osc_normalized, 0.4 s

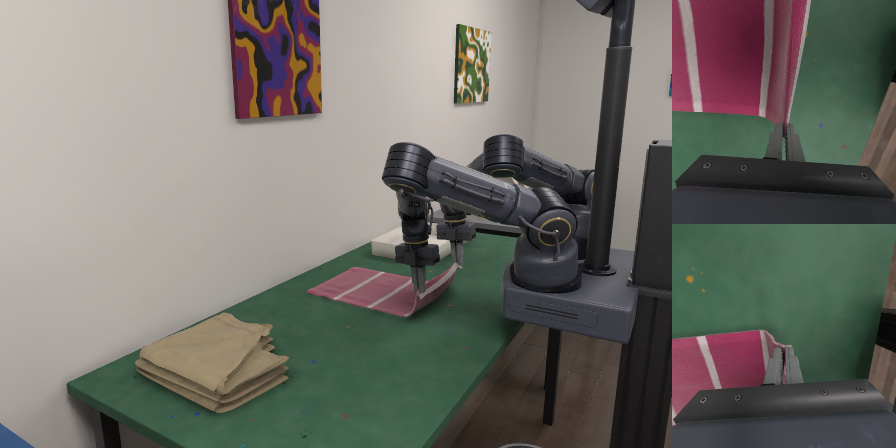R 375 -109 898, -11 -1 -99, -99 0 11, 4. L 380 159 895, -10 0 -99, -99 0 10, 4. Base. Camera -191 1393 1416, 55 -80 -24, -83 -56 -2

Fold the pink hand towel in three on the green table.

[0.176, -0.008, 0.064, 0.011, 0.076, -0.001, 0.93, 0.155, -0.003, 0.065, 0.003, 0.076, -0.001, 0.93, 0.000, 0.000, 0.000]
